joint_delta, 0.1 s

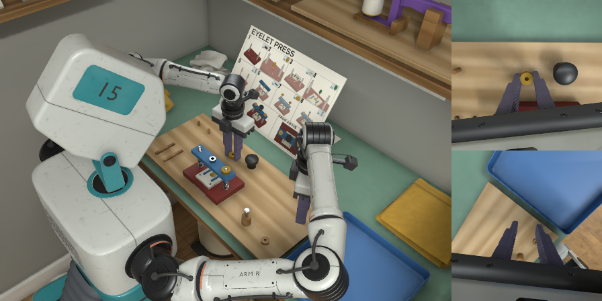R joints 122 51 -100 98 -67 102 -72, 440 -262 123, 0 1 -100, -87 -50 0, 38. L joints 110 20 -105 80 110 -86 66, 510 87 28, 1 0 -100, 15 -99 0, 26. Torso joints 228. Base. Camera -177 -689 1031, 47 55 -69, 76 -65 -1

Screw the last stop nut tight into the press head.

L501500501499501498500474 B500500500
